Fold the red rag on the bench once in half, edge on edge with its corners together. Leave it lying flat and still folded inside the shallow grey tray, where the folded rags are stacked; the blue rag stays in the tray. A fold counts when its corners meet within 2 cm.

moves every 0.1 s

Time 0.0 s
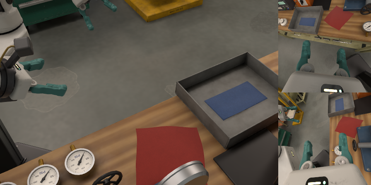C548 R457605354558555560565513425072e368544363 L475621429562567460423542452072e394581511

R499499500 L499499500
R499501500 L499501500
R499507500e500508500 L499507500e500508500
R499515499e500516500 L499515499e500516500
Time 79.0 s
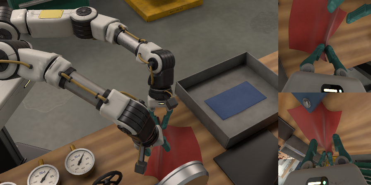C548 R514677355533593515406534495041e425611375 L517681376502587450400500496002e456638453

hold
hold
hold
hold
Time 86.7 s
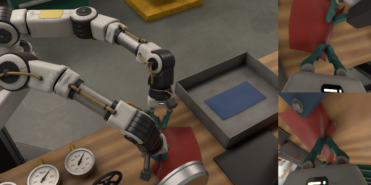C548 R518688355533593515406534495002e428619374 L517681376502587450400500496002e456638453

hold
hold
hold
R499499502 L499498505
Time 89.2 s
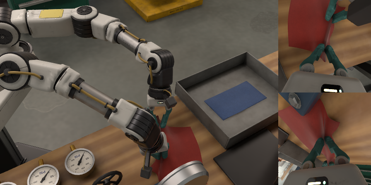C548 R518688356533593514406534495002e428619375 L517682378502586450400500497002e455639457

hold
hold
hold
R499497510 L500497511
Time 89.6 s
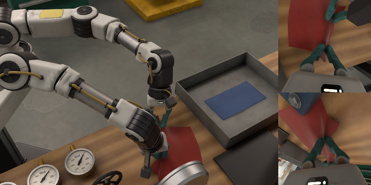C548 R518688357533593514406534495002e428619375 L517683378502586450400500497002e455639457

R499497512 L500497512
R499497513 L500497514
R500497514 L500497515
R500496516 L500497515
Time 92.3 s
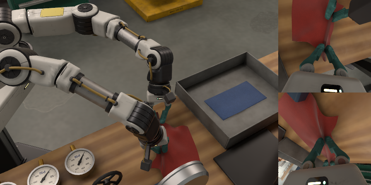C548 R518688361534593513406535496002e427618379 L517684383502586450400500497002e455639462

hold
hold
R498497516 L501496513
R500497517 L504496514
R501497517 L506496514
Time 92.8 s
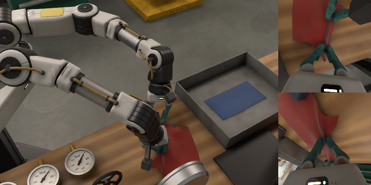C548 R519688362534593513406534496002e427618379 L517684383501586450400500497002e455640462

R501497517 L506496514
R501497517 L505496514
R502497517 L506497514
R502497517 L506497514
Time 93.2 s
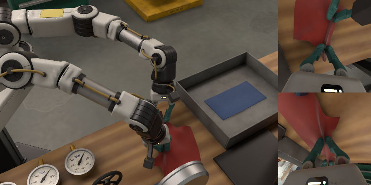C548 R520688362533593513406534496002e428620378 L519684384501586450400500497002e455640460

R502497517 L506497514
R502497517 L506496514
R501497517 L506496513
R500496517 L504496513
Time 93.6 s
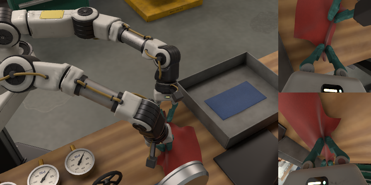C548 R522688363533593513406534496002e429622377 L522684385501586450400500497002e455640457

hold
hold
hold
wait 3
R498496517 L500496514
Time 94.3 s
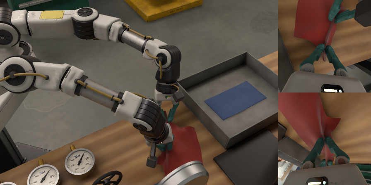C548 R522688363533593513406534496002e429622377 L523684385501586450400500497002e455640457

R499496518 L501496516
R499496519 L501496517
R499497520 L501497517
R499496520 L501497518
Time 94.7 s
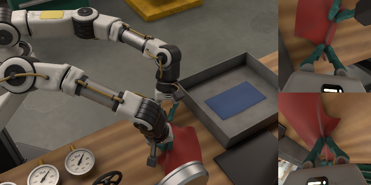C548 R522688364533593513406534496002e429623377 L523684386501586450400500497002e455640457

R499496521 L501496518
hold
hold
hold
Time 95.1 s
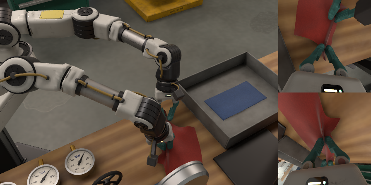C548 R522688364533593512406534496002e429623378 L523684386501586450400500497002e455640458

hold
hold
L501496515
hold
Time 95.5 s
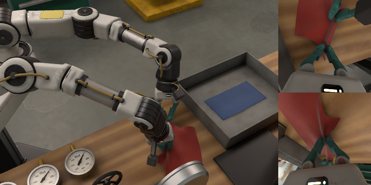C548 R522688364533593512406534496002e429623378 L523684386501586450400500497002e455640458

hold
hold
hold
hold
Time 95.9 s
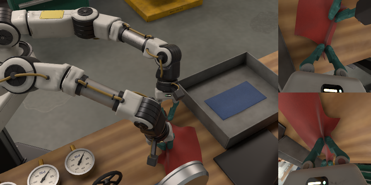C548 R522688364533593512406534496002e429623378 L523684386501586450400500497002e455640458

hold
hold
hold
hold
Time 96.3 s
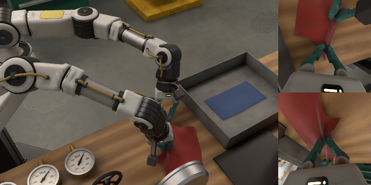C548 R522688364533593512406534496002e429623378 L523684386501586450400500497002e455640458

hold
hold
hold
hold
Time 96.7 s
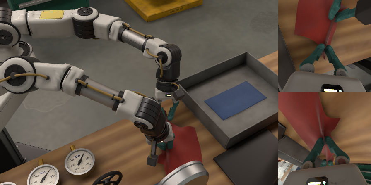C548 R522688364533593512406534496002e429623378 L523684387501586450400500497002e455640458

hold
hold
hold
hold
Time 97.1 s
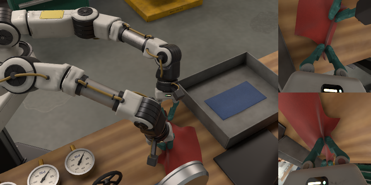C548 R522688364533593512406534496002e429623378 L523684387501586450400500497002e455640458

hold
hold
hold
hold
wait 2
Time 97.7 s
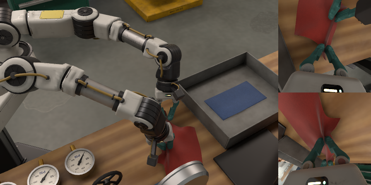C548 R522688364533593512406534496002e429623378 L523684387501586450400500497002e455640458

hold
hold
L499496515501499500500
R494497518502494500500 L494498514501496500500
R490498518502491500500 L489500513500492499500
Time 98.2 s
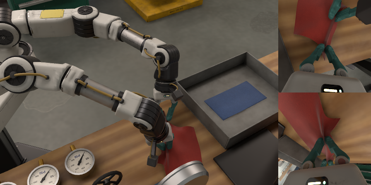C548 R521688364533593514406534492002e429622378 L521685387503587450400500493002e455640460

R489498518502489499500 L485501512500491499500
R488499518503489500500 L484501511501491500500
R488499517503489500500 L484502510501491501500
R488500514502489500500 L483502507500490500500
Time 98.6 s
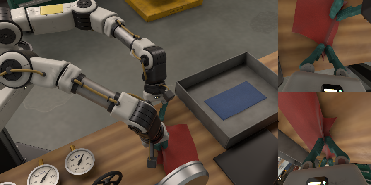C548 R518689365532593518408535480002e428619378 L515687387510586451402500480002e453639469

R487500514502489501500 L483502506500490500500
R486500513502489501500 L484501505501491500500
R486500513503489501500 L484500504501491501500
R487500512503489501500e500497492 L483498504500491500500e497496505
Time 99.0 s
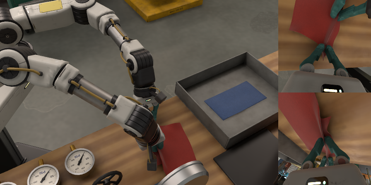C548 R515689364529593522412535468002e427616377 L509688385517586453406500467002e452636473

R486500511502489501500 L483498503500491500500
R485499511502490501500 L483497502501491500500
R485500510502490501500 L483497501501491501500
R486500509502489501500 L483497500500491501500
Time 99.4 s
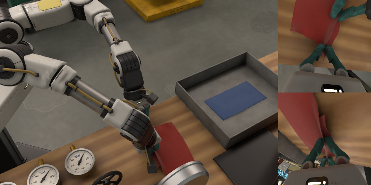C548 R511689363526593525417535457002e426613375 L503688383523586455411500455002e451633475

R486500509502489501500 L483498499500491500500
R485500508502489501500 L483498498501491500500
R485500507502489501500 L483498498501491500500
R486500507502490502500 L484498498501492500500
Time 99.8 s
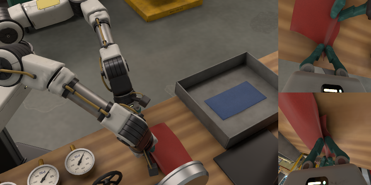C548 R508689361523593529424535446002e426612373 L498688380529586458417500444002e451629474

R488500509502493502500 L489497500500495500500
L493497503
hold
hold
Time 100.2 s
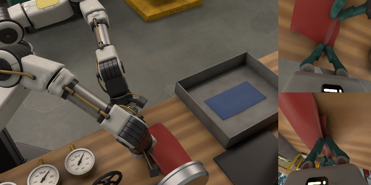C548 R507689360522593529425535444002e426612372 L496688379530586459419500441002e451627473

hold
hold
hold
hold
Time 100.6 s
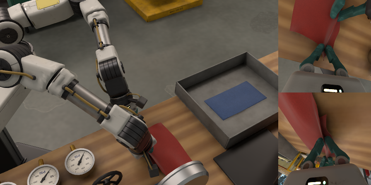C548 R507689360522593529425535444002e426612372 L496688379530586459419500441002e451627473

hold
R492500511
L497498505
hold
hold
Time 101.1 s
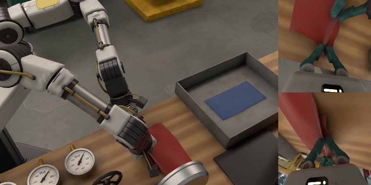C548 R507689360522593530425535444002e426612372 L496688379530586459419500441002e451627473

hold
hold
hold
hold
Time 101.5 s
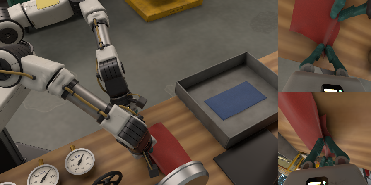C548 R507689360522593530425535444002e426612372 L496688379530586459419500441002e451627473

hold
hold
R493500512
hold
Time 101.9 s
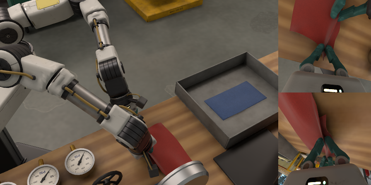C548 R507689360522593529425535444002e426612372 L496688379530586459419500441002e451627473

hold
hold
hold
hold
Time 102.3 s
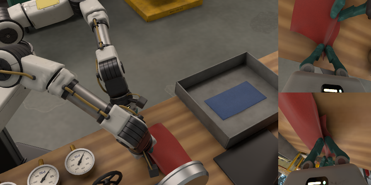C548 R507689360521593529425535444002e426612372 L496688379530586459419500441002e451627473

hold
hold
hold
hold
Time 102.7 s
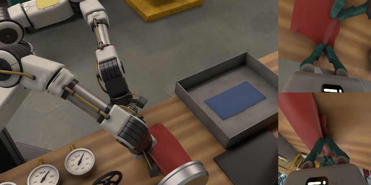C548 R507689360521593529425535444002e426612372 L496688379530586459419500441002e451627473

hold
hold
L497497505
hold
